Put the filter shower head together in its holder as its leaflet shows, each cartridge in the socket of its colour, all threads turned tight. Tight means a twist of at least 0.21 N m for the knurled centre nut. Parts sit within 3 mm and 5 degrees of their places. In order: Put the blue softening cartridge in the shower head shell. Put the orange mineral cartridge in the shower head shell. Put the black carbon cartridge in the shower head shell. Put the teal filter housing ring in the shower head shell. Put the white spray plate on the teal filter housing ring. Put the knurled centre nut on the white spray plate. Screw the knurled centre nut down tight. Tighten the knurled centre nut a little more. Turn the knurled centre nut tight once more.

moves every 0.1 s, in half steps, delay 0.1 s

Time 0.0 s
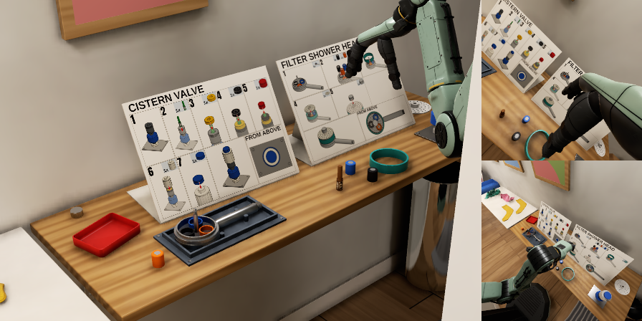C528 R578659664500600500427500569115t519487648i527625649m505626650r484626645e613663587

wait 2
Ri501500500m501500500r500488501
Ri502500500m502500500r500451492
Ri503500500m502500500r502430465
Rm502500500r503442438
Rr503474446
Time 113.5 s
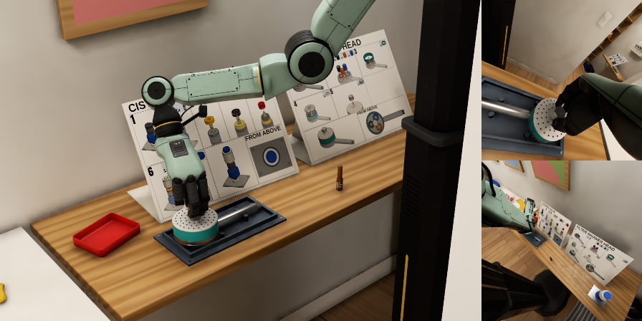C528 R466702587500600500534500406023t519533649i531576650m508575649r487549579e535629617

R500502500500558500500t502513497i499497499m500499499r500500496
R502502500500578500500i500495498
R504500499500582502500m500498499r500500497
R504500497500580502500r500500497
R501500496498576502500i499495499m500498499r500500497
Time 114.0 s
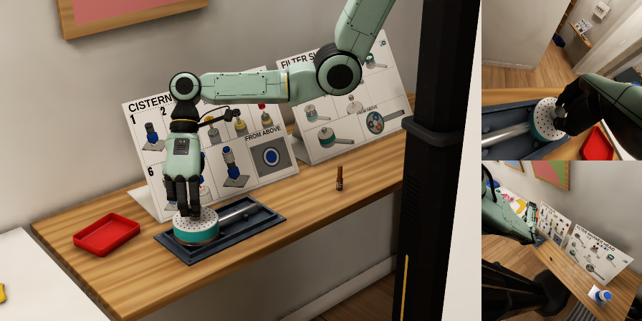C528 R466703588501600501466501406021t518537648i531577649m508575648r487549574e556639619

R502500498498570502500r500501497
R502500498500566502500r500501497
R499500496500562502500r500501497
R499500496500558502500t504510498r500501497
R499500496500554502500
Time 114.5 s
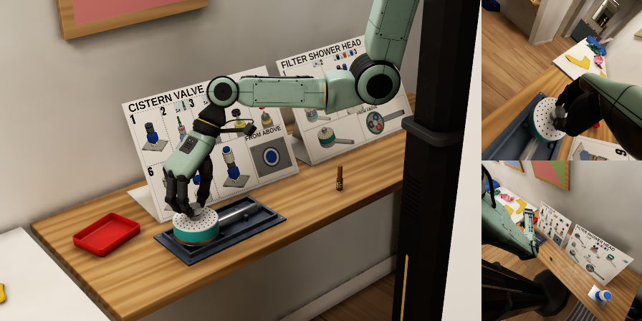C528 R466703588500600500418501443021t518536648i531577650m508575648r487550569e573643618

R497500496500552502500
R497500494500550502500r500501499
R497500494500550502500
R497500494500550500500t505512497
R497500494500550500500
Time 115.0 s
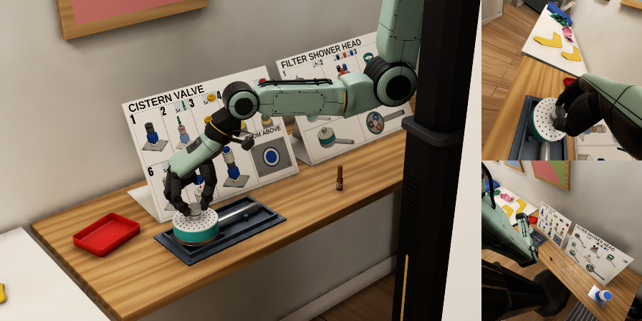C528 R466703588501600500401501489021t518536649i531576649m508575648r487551568e579643617

R497500494500552502500
R495500495500552502500t505511497
R495500495502554500500
R495502495502558500500
R495502495500562502500
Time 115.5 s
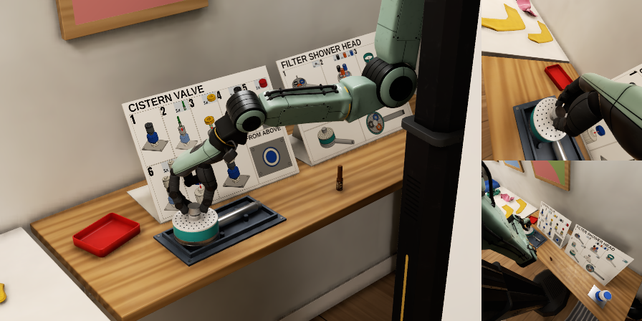C528 R467703588500600500406500534021t518536648i531576650m508575648r487551568e575643614

R495500497500566500500
R493500497502570500500
R493500495502576500500
R493500497502580500500
R493502497502582498500
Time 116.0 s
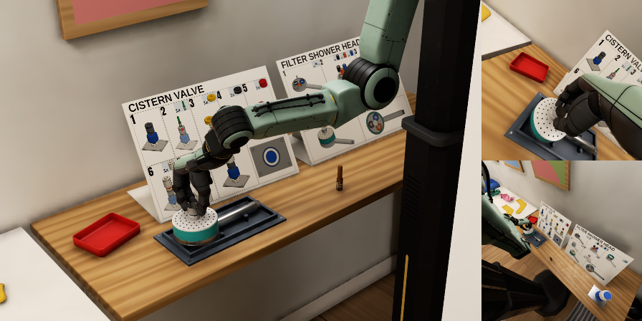C528 R467703587499600500449500586021t518536648i531577650m508575648r487551568e559638603

R493500497500576498500
R492500499500562498500
R492500501502536498500
R494498501502514500500t506510498
R496500501
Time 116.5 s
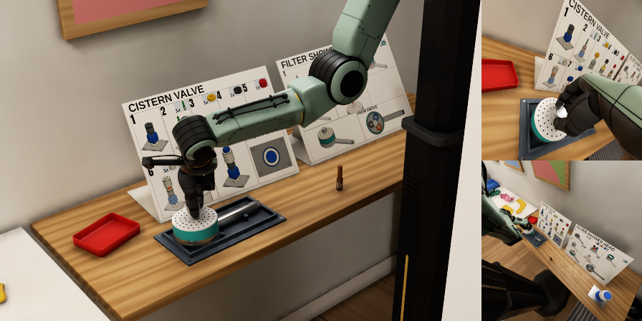C528 R466703587500600500500500600021t518537648i531577650m508576648r487551568e545632596

hold
R500500500
hold
hold
hold
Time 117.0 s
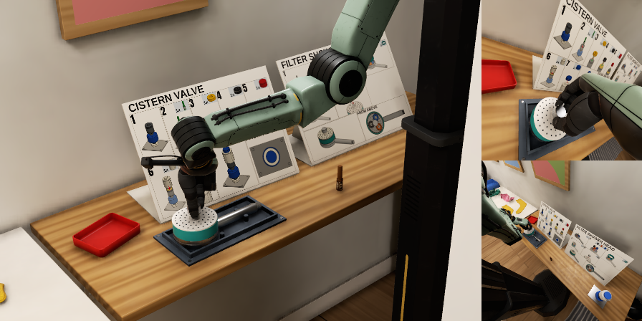C528 R467703587500600500501500600021t520537648i531578650m508575648r487551568e546632597

Rt503509498i499494498
R494498501500496500500t501504499i499497499m500499499
R494498499500488500500t500500499i500501500m500501500
R494498499500472500500t500499500
R496500499500456500500m500501500
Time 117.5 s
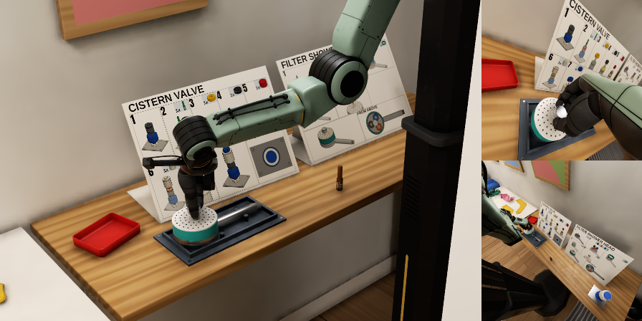C528 R466703587500600500490500599024t519535648i531579650m508577649r487551568e548633598

R498500500500438500500t501500500i500501500m500501500
R500500500500424500500t501499500i500502500m500501500
R502500500500420502500t501498500m500501500
R502500500498422502500t500498500
R500500500498426502500t500499500
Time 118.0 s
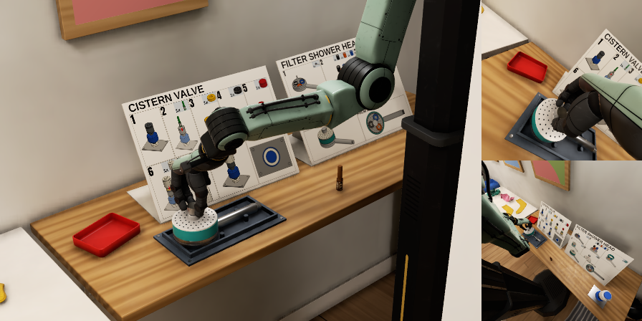C528 R466703587501600500424500564028t520533648i531581650m508579649r487551568e567641608

R500500502500432502500r500499502
R500502502500438500500
R500502500498442500500t500499500r500499503
R500500500498444502500m500501500r500499504
R500500502498448502500r500499505
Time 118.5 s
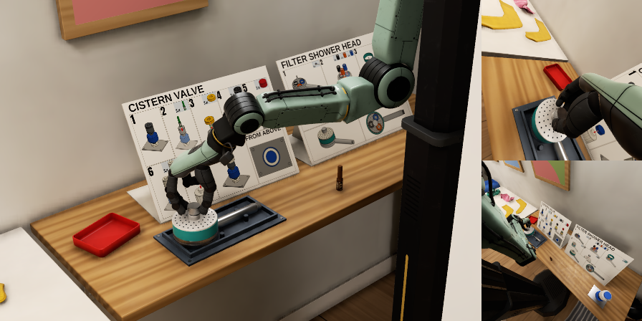C528 R466703587500600501401500516029t520532648i531581650m508579649r487550571e577643615

R502502502498450500500
R500502500498450500500t499500500
R500500500498450500500
R500500500500452498500
R500500500500450498500
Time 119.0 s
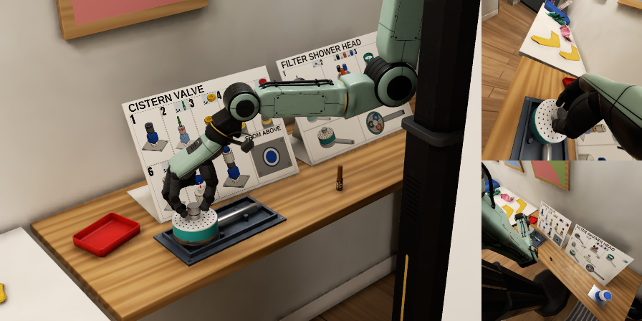C528 R466703587500600501407500464030t519532648i531581650m508580649r487549575e577643617

R500502502498448500500m500500501r500499501
R498500502498448500500r500499502
R500500500500446498500
R500500500500440498500
R498500500500438498500
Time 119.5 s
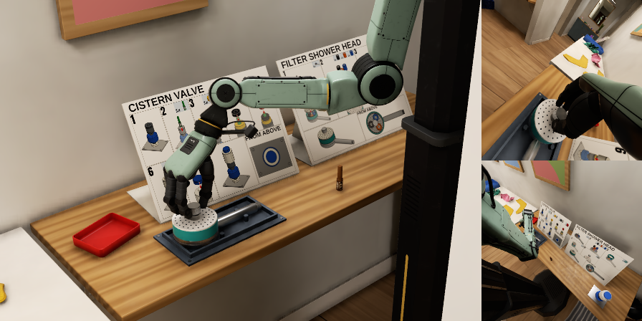C528 R466703587499600500435500424030t520531648i531581650m508580650r487548577e568642618

R498500500500432498500
R500500500500426498500
R500500500500422498500
R500500500502416498500
R500498500502416498500t500501500
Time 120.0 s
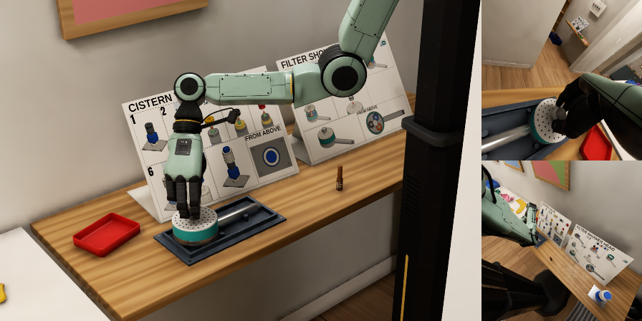C528 R466703587499600500502500400031t520531648i531581650m508580650r487548577e546635619

R500498500500428498500
R500498500502446498500
R502498500502472498500
R502498500502492498500
hold
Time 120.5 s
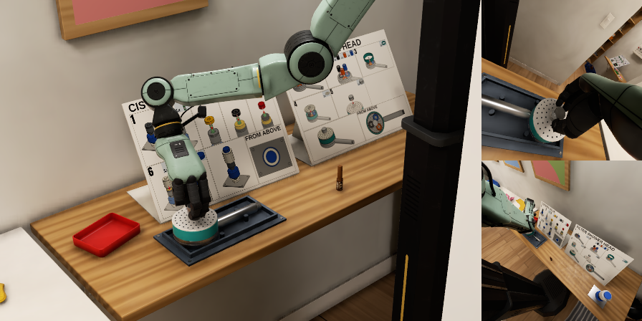C528 R466703587499600500542500409030t520531649i531581650m508580650r487548577e532627617

hold
Rt500502500i500498500m500498500r500500503
R500500500500502498500t500505500i500496500m500495500
R500500500500506498500t500499500i500496500m500495500
R500500500500510500500t500499500i500495500m500496500
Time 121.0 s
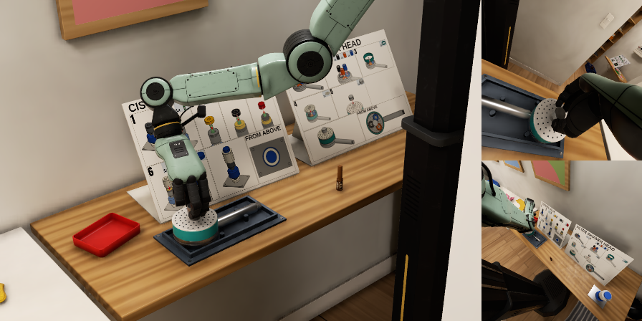C528 R466703587501600500540500408025t520532649i531577650m508576650r487548579e532627617

R502500500500518500500t500504499i499500500m500500499
R502500502500532500500t501510498i499498499m500498499r500500497
R500500502500558502500t501510498r500500496
R500500500500578502500t501509498i500496499
R504500499500582500500t502509498i500495499m500498499r500500497
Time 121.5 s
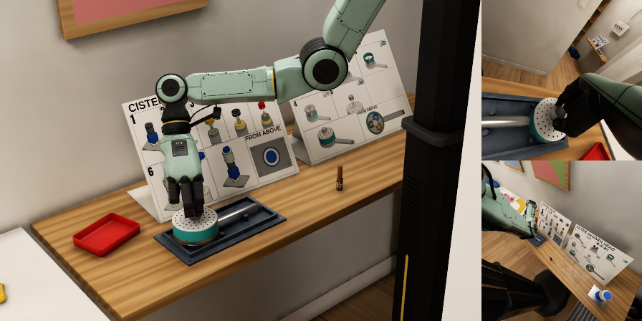C528 R465703587501600501497501400021t518535648i530577650m508574649r487548576e546635619

R504500497500580500500t502509498m500497499r500500497
R502500498498576502500t503509498r500500497
R500500498500572502500t503510498i499494499m500497499r500501497
R502500498500568502500r500501497
R502500498500562502500r500501497
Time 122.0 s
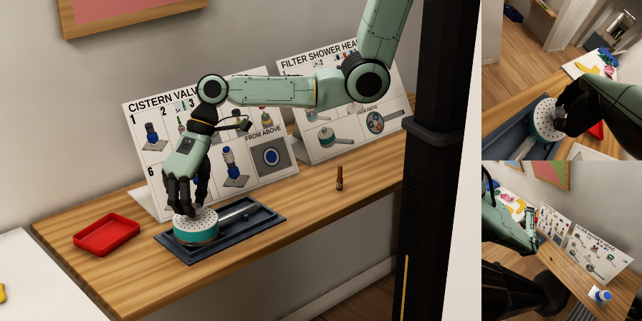C528 R466703587501600500432501427020t518535648i531575650m508573649r487549571e568642618

R500500498500556502500t504511498i499495498r500501497
R500500498500554502500
R499500496500552502500
R499500496502550502500r500502499
R499500496502550502500
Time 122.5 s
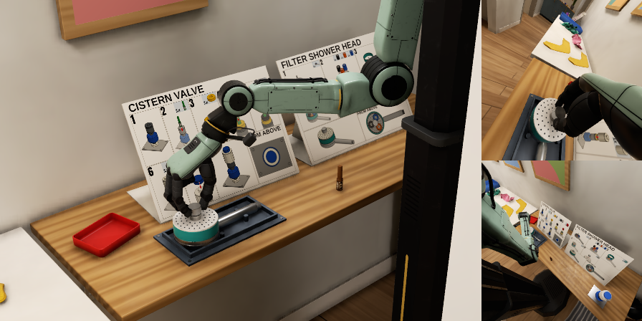C528 R466703588501600500405501470020t518535648i531575649m508573649r487551568e577643617

R497500496500550502500
R497500496500550500500
R497500496500550500500t505511497
R497500496502552502500
R497500494502556502500
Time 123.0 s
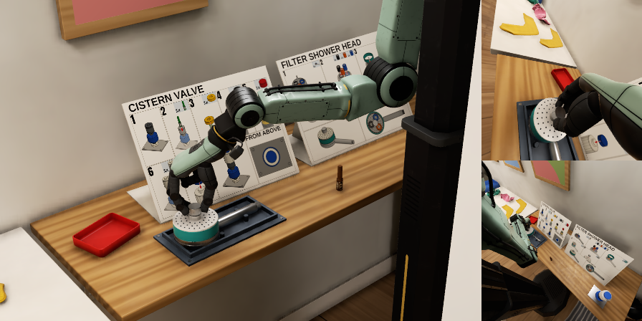C528 R466703588500600500402500519020t518535648i531575649m508573649r487552567e578643616

R495500495500558500500
R495500495500560500500
R495500495502566500500
R495500497502572500500t506511498
R493500497502574500500
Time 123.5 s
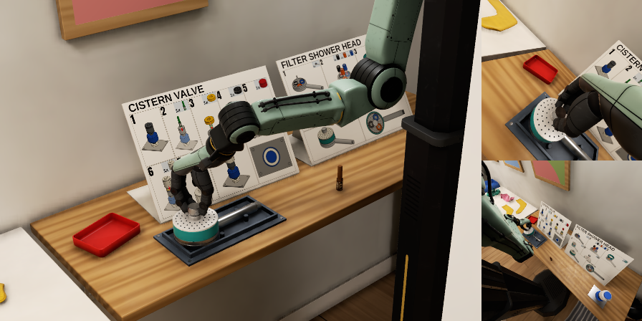C528 R467703588500600500436500577020t518535648i531575649m508573649r487552567e567641608

R493500497502580498500
R493500495500584498500
R493500497502574500500
R493500497502560500500
R494500499502538498500
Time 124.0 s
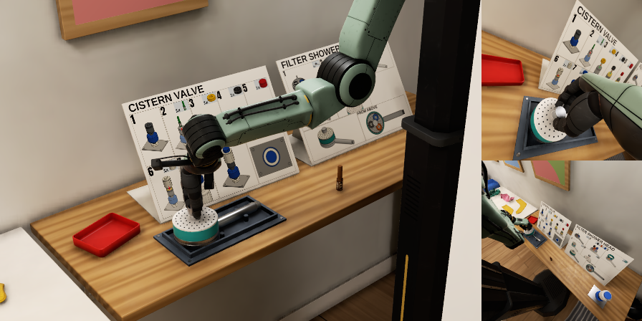C528 R467703587499600500494500600020t518535648i530575649m508573649r487552567e548633597

R494500499500514498500
hold
hold
R498500500500500500500
hold
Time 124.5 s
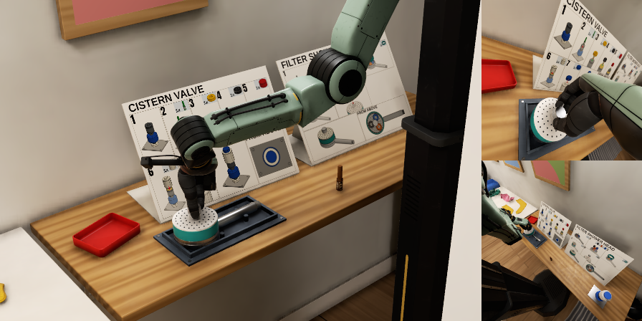C528 R467703587500600500501500600020t519536648i531576650m508573649r487552567e546632597

hold
hold
hold
R500500500
hold
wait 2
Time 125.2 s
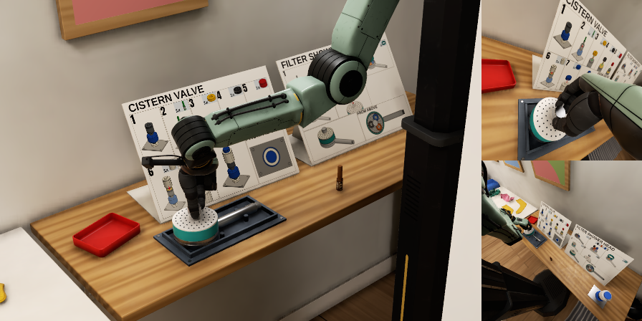C528 R467703587500600500501500600020t520536648i531576650m508573649r487552567e546632597

R500500500
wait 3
R496500499500496500500t503507498i499495499
R492500499500488500500t501502500i500499500m500499500
R492500499500472500500t500499500i500501500m500501500
R494500499500456500500
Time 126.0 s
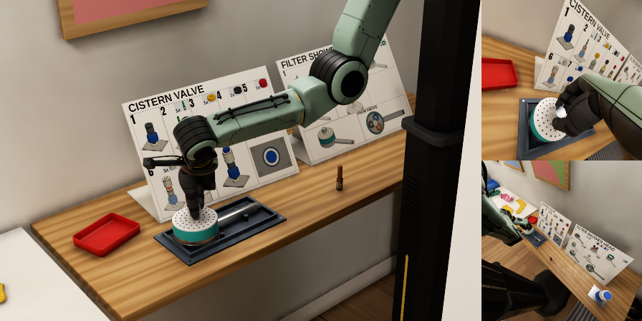C528 R466703587501600500490500599022t520534649i531577650m508574649r487552567e548633598

R496500499500438500500t500499500i500501500m500501500
R498500498498424502500i500501500
R500500498498420502500t501497500i500503500m500502500
R500500500500422502500i500502500m500502499
R500502500500426502500
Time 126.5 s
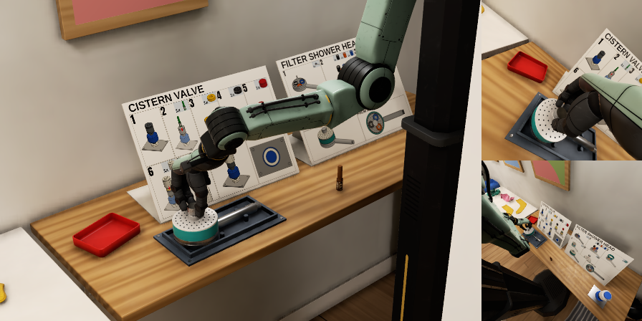C528 R466703587501600501428500570029t520531649i531580650m508578649r487552567e566641608

R502502500498434502500t500500499
R502502502498438500500t499500500m500502501r500498505
R502502502498442500500i500501500m500503501r500499506
R502502502498446500500r500499506
R500500502498448500500r500499506
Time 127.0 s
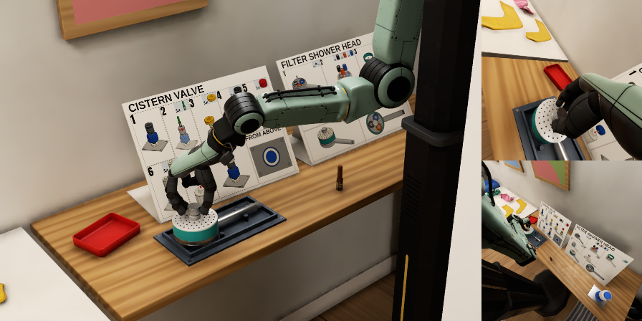C528 R466703587500600500401500516031t520531649i531581650m508581650r487551573e577643615

R500502502498450500500r500498505
R500502502500450500500r500498504
R502502502500450500500
R502500500498450500500r500500501
R500500500498450500500r500500501
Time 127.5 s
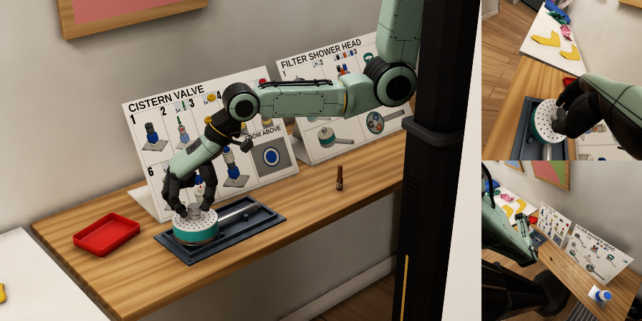C528 R466703587500600500407500463032t520530649i531581650m508581650r487548579e577643617

R500502502500450500500
R500502502500448498500t500501500
R500500500500444498500
R498500500500440500500
R500500500500438498500
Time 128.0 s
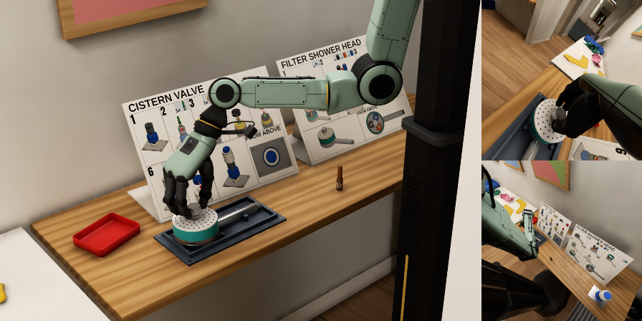C528 R466703587499600500435500424031t520531649i531581650m508581650r487548580e568642618

R500500500500434498500
R500500500500426498500
R500500500500422498500
R500500502502418498500
R500500502502416498500
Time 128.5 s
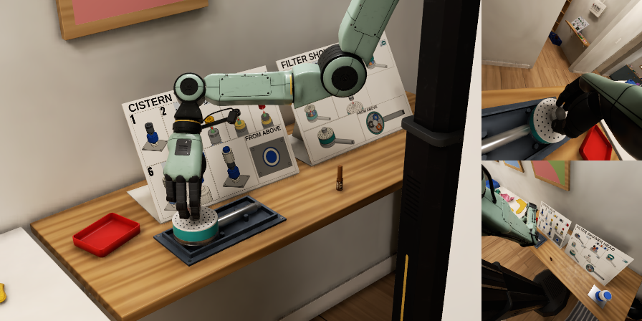C528 R466703587499600500501500400031t520531649i531581650m508581650r487548580e546635619

R500498500501428496500
R502498500501446496500
R502498500500470498500
hold
hold
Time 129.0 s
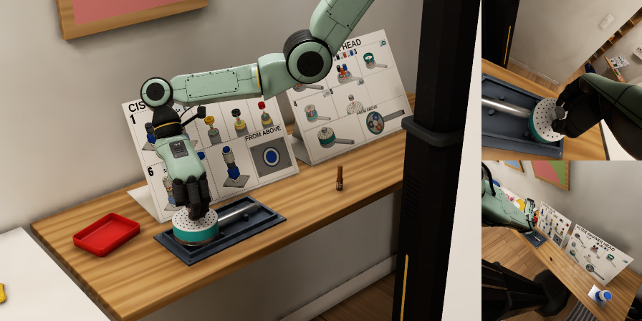C528 R466703587500600499542499409031t520531649i531581650m508581650r487548580e532627617

hold
R500500500502502500500t500503500i500498500m500498500
Rt500506500i500495500m500496500
R500500500500504500500m500496500
R502500500500508500500t499500500i500495500m500496500
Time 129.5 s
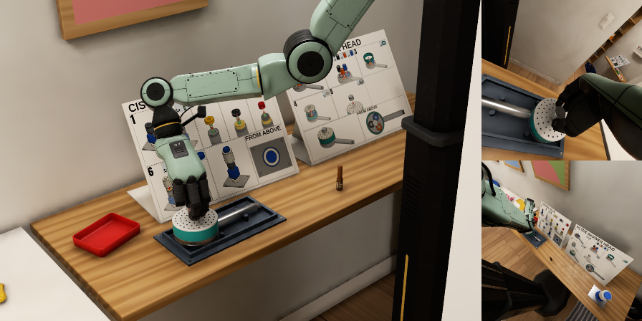C528 R466703587500600500540500408024t520534649i531577650m508578650r487548580e532627617

R502500500500520500500t500503499i500499500m500500499
R502500500500534500500t501509498i499498499m500499499r500500497
R502502500500556500500t502514497i499497499m500497499r500500496
R502502500500578500500t502512497m500497499
R502500500500584500500t502512497i499494498m500497499r500500496
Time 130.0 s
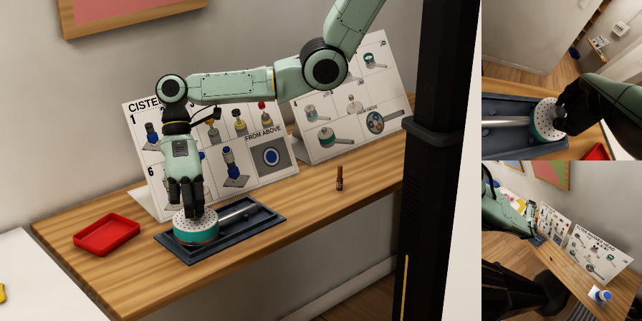C528 R466703587501600501497501400021t519536649i531577650m508575649r487548576e546635619

R502500498500580502500
R502500498500576502500t503511497m500497499r500500497
R500500498500570502500r500501497
R499500496500566502500
R499500496500562502500t504512497r500501497
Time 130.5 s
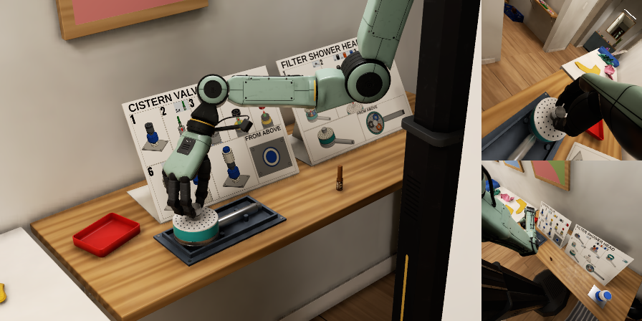C528 R466703588501600501432501426021t518535649i530576649m508574648r487549571e568642618

R499500496500558502500
R499500496500554502500r500501498
R499500496500552502500
R497500496500550502500r500502499
R497500496500550502500
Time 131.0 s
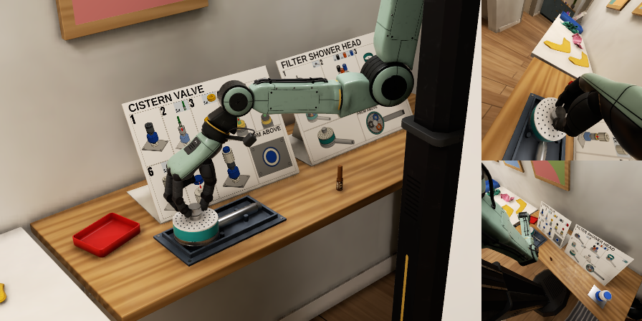C528 R466703588501600500403501475021t519535649i530576649m508574648r487551568e577643617

R497500494500550502500
R497500494500550502500
R497500496502550502500
R495500497502552500500
R495500495500556500500
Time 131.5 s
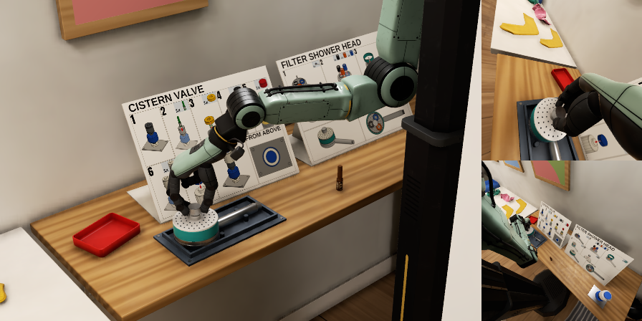C528 R467703588501600500402501519021t519535649i530576649m508574648r487552568e578643616

R495500495500558502500
R495500497502560500500
R493500497502566500500t505512497r499500499
R493500495502572500500
R493500495502574500500
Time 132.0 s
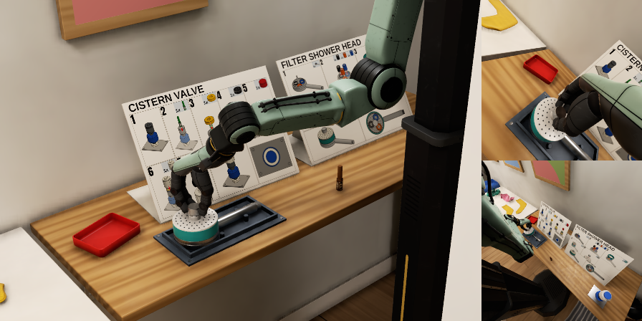C528 R467703587500600500431500572021t518536648i530576649m508574648r486552567e567641608

R493500497502580500500
R493500497502584500500
R494500499502574498500
R494500499500560498500
R494498499500538500500
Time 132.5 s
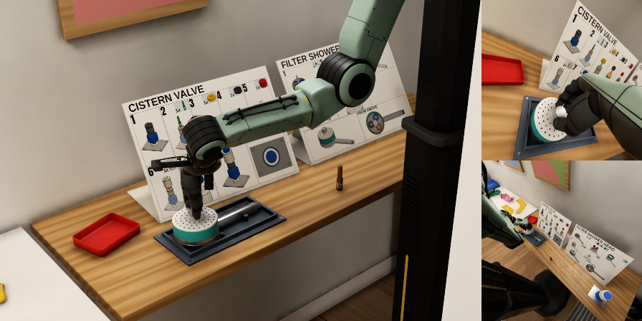C528 R467703587500600500498500600021t518536648i530576649m508575648r486552567e548633597

Rt506512497
R494500501502502498500
hold
R496500501500500500500
hold
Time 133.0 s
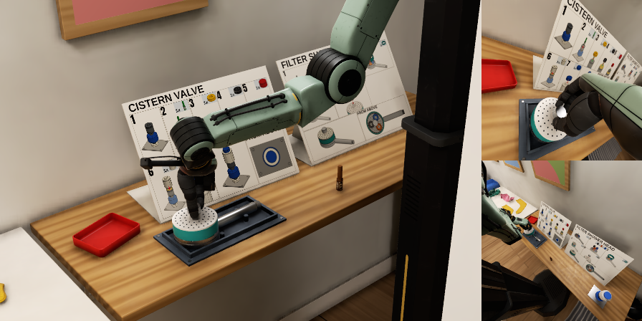C528 R467703587500600500501500600021t520536648i530577649m508575648r486552567e545632596

hold
R500500500
hold
hold
hold
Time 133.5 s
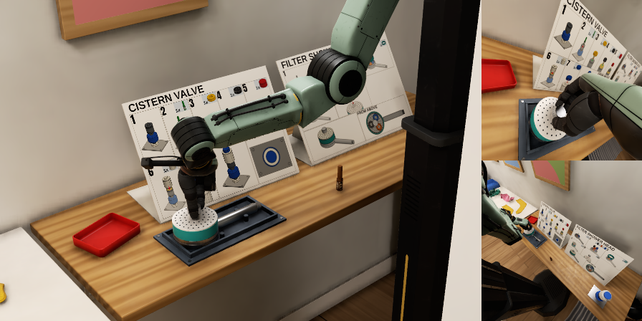C528 R467703587500600500500500600021t521536648i530577650m508575649r486552567e546632597

R500500500
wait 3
Rt502511498m499497499
R498500500500498500500t501506499i500496499m500498499
R494500499500494500500t500501500i500499500m501500500
R494500499500484500500t500499500i500501500m501501500
R496500499500468500500m500501500
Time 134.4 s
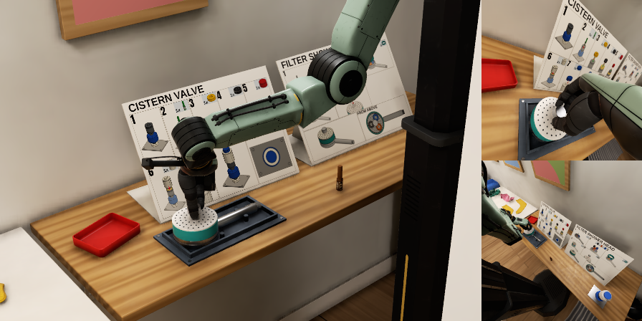C528 R466703587500600500497500600022t520536649i531578650m508576649r486552567e547632597

R496500499500448500500t501499500i500501500m500501500
R498500500498430500500t501499500i500501500
R500500500498422500500t501498500i500502500m500501500
R502500500500422502500i500501500
R502500500500422502500m500500499
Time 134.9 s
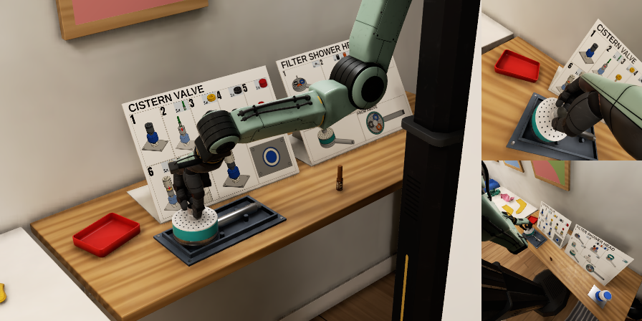C528 R466703587501600500441500581027t521533649i531580650m508579649r486552567e564640607

R502502500498428502500
R500502500498436502500
R502502502498440500500t500499500r500499502
R502500502498444500500m500501501
R500500500498446500500
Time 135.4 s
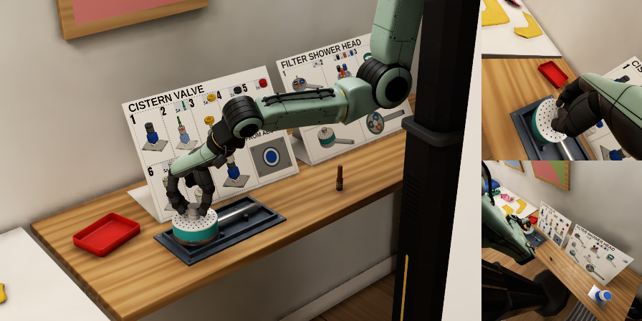C528 R466703587501600501404500528028t521532649i531580650m508579648r486551568e576643615

R500502500498448500500t499500500r500500501
R500502500498450500500t499499500m500501500r501498505
R502502502500450500500i500501500r501498507
R500500502500452500500
R500500502498452500500t499500500r500500503
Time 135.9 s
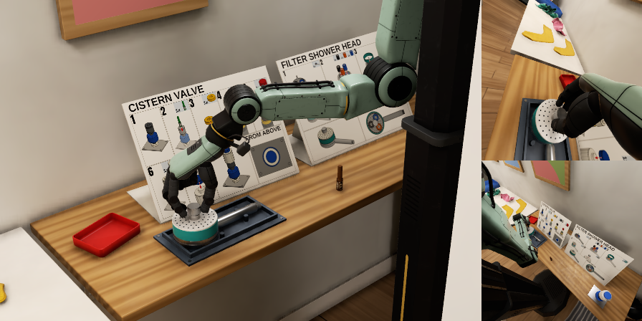C528 R466703587500600501402500478030t521531649i531581650m508580649r487549575e578643617

R500502500498450500500
R500502500500448498500
R500500500500446498500r500500502
R500500502500442498500
R500500502500440498500
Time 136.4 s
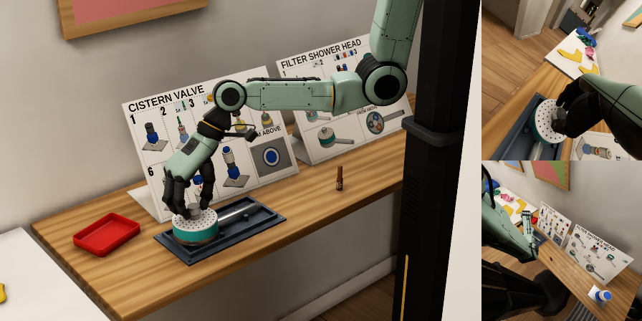C528 R466703587500600501425500433031t520531649i531581650m508580649r487549577e569642618

R500500500500436498500
R500500500500430498500
R498500500500424498500
R500500500500420498500
R500500500500416498500
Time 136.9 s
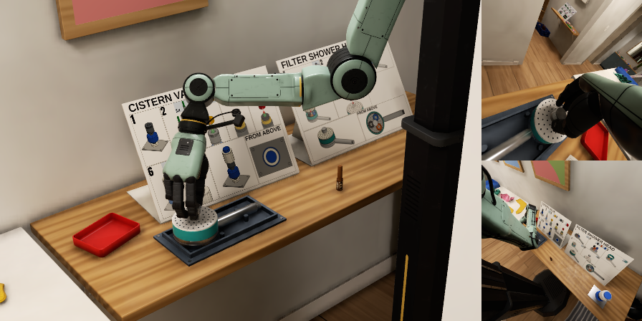C528 R466703587499600500484500401031t520531649i531581650m508580649r487549578e549636619

R500500500502420498500
R500498500502432498500
R502498500501454496500
Rm500501501r500500501
hold
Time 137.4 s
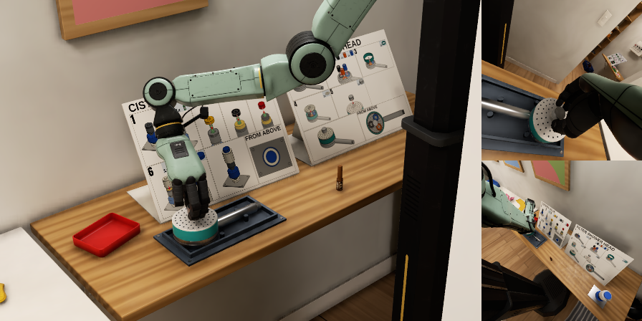C528 R466703587500600500542500409031t520531649i531581650m508580649r487549578e532627617

R502498502500500500500
hold
Rr500500501
Rt500504500i500497500m500496500
Rt500506500i500496500m500494500
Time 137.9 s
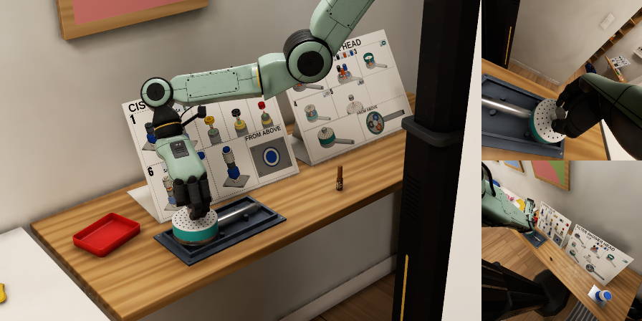C528 R466703587500600500542500409030t520532649i531580650m508581650r487549580e532627617

R500500500500504500500i500496500m500494500
R502500500500506500500t500500499i500495500
R502500500500514500500t500504499i500499500m500499499r500500499
R502500498500524500500t500509497i499498499m500498498r500500497
R500500500500544500500t501514497i499498499m500497498r500500496
